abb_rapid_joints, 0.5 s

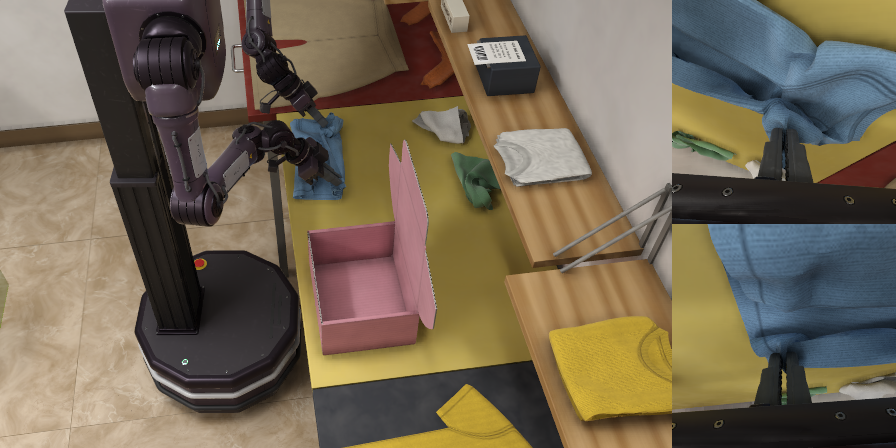R joints 3 18 -75 94 53 -50 24, 381 4 42, 66 5 -75, -6 100 2, 5. L joints 48 62 -122 120 31 -50 100, 346 195 72, 60 -8 -80, -24 93 -27, 3. Torso joints 870. Base. Camera 387 -1343 1397, 0 66 -75, 100 0 -1
T_ROB_R: MoveAbsJ [3.3,17.8,-74.7,94.2,53.0,-49.6,23.9], vmax, fine, tool0;
T_ROB_R: g_MoveTo 4.7;
T_ROB_L: MoveAbsJ [47.8,62.2,-122.4,120.2,31.0,-50.2,99.8], vmax, fine, tool0;
T_ROB_L: g_MoveTo 3.2;
Set_torso [869.7];
Set_base [0.0,0.0,0.0];

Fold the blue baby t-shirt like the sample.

T_ROB_R: MoveAbsJ [2.4,16.0,-81.0,87.1,62.3,-37.4,24.4], vmax, fine, tool0;
T_ROB_R: g_MoveTo 6.5;
T_ROB_L: MoveAbsJ [33.2,53.6,-123.9,109.7,61.7,-41.3,81.5], vmax, fine, tool0;
T_ROB_L: g_MoveTo 0.9;
Set_base [0.1,0.0,0.0];
